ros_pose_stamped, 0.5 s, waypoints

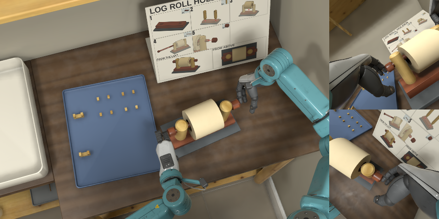R 451 -385 138, -54 23 -81, 83 -4 -56, 46, tips 15 16 125, 21 77 125, 4 77 126. L 459 -101 105, 48 -23 -85, -86 5 -50, 46, tips 16 -16 124, 21 -77 126, 4 -77 125. Base. Camera 163 67 1370, 30 -16 -94, -46 -89 0
right_pose: {position: {x: 0.4510, y: -0.3852, z: 0.1376}, orientation: {x: -0.710, y: -0.634, z: 0.128, w: 0.279}}
right_gripper: {position: 0.0462}
right_thumb: {thumb_x: 0.0149, thumb_y: 0.0158, thumb_z: 0.1246}
right_index: {index_x: 0.0212, index_y: 0.0769, index_z: 0.1253}
right_middle: {middle_x: 0.0040, middle_y: 0.0771, middle_z: 0.1255}
left_pose: {position: {x: 0.4591, y: -0.1009, z: 0.1052}, orientation: {x: -0.642, y: 0.715, z: -0.255, w: 0.105}}
left_gripper: {position: 0.0463}
left_thumb: {thumb_x: 0.0155, thumb_y: -0.0159, thumb_z: 0.1242}
left_index: {index_x: 0.0211, index_y: -0.0772, index_z: 0.1258}
left_middle: {middle_x: 0.0038, middle_y: -0.0773, middle_z: 0.1251}
base: {forward: 0.0000, left: 0.0000, turn_left: 0.000}

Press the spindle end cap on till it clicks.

right_pose: {position: {x: 0.4509, y: -0.3766, z: 0.1372}, orientation: {x: -0.709, y: -0.634, z: 0.128, w: 0.279}}
right_thumb: {thumb_x: 0.0147, thumb_y: 0.0159, thumb_z: 0.1246}
right_index: {index_x: 0.0214, index_y: 0.0771, index_z: 0.1253}
left_pose: {position: {x: 0.4586, y: -0.1088, z: 0.1053}, orientation: {x: -0.642, y: 0.716, z: -0.256, w: 0.105}}
left_gripper: {position: 0.0466}
left_thumb: {thumb_x: 0.0154, thumb_y: -0.0150, thumb_z: 0.1247}
left_index: {index_x: 0.0210, index_y: -0.0772, index_z: 0.1248}
left_middle: {middle_x: 0.0043, middle_y: -0.0772, middle_z: 0.1248}
base: {forward: 0.0003, left: 0.0001, turn_left: 0.000}
